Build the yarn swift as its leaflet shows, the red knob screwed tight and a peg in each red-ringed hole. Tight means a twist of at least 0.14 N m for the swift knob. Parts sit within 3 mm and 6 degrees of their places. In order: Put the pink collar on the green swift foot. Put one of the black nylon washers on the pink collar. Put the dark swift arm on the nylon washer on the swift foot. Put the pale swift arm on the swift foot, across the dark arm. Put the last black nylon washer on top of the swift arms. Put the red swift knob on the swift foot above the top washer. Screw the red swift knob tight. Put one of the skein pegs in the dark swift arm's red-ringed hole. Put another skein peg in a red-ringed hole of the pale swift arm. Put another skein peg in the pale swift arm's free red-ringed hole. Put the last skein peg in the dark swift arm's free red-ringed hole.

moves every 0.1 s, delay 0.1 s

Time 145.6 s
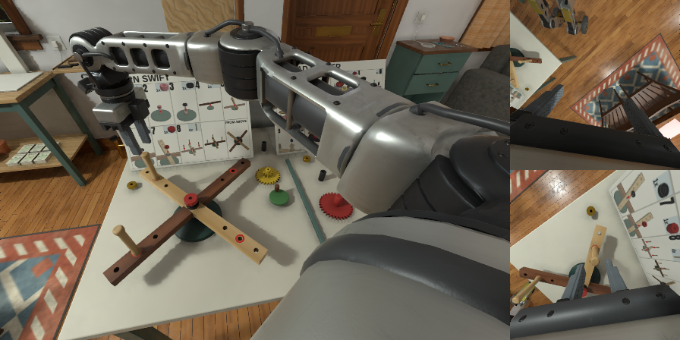C543 R431583358500600500514500599036e499527335 L375494213500600500429500430110e422472169 E455544

hold
B500500496
B500500485
B500500469
R501500502 L500500502 B500500454
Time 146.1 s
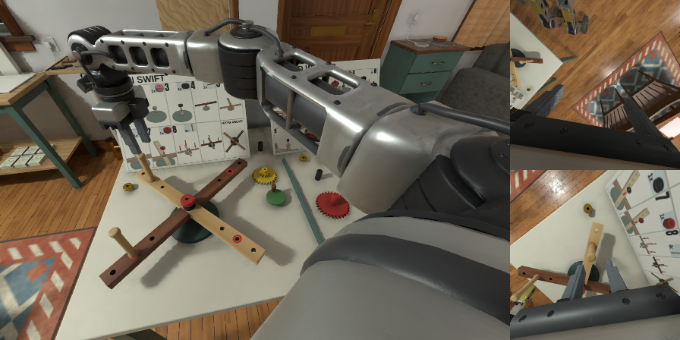C543 R431583358500600500514500599036e498527335 L375494213500600500429500430110e423472169 E455544

B500500443
R501500501 B500500435
R501500500 B500500430
L501500501 B500500430
B500500435
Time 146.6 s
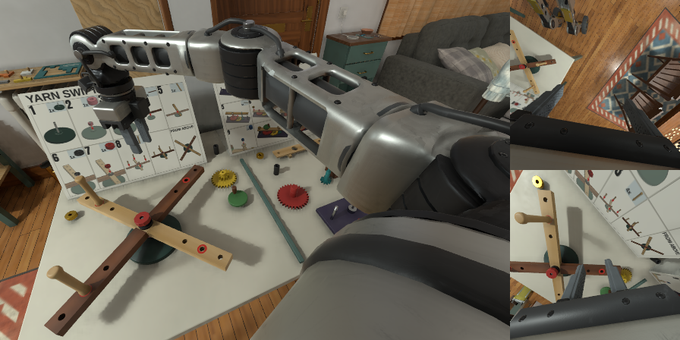C543 R431583358500600500514500599036e496527335 L375494214500600500429500430110e423472167 E455544

L500500500 B500500444
B500500456
R499500499 B500500471
L500500498 B500500486
R498500498
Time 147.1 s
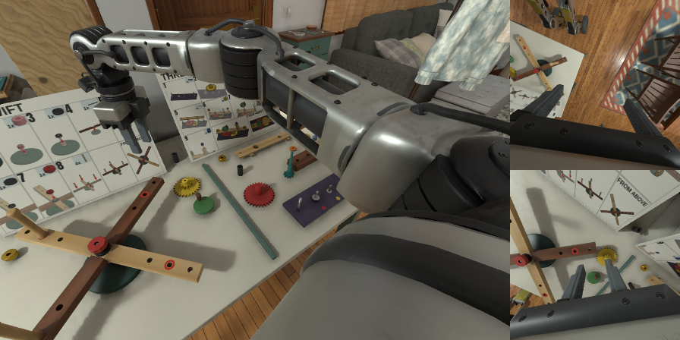C543 R431583358500600500514500599036e499527335 L375494214500600500429500430110e422472169 E455544

hold
R500500500 L500500499
L500500500
hold
hold
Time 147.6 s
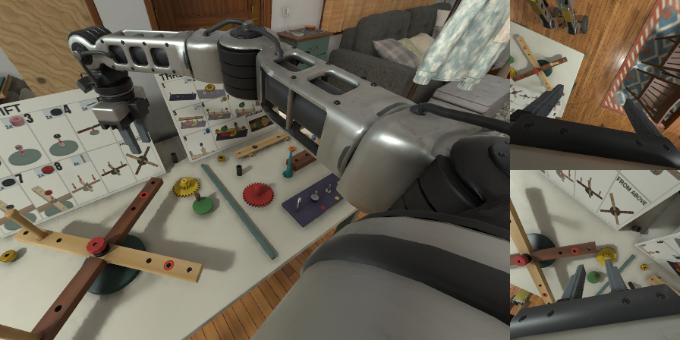C543 R431583358500600500514500599036e499527335 L375494213500600500429500430110e422472169 E455544

R508500503
R518501507
R530501512
R539501514
R545501517
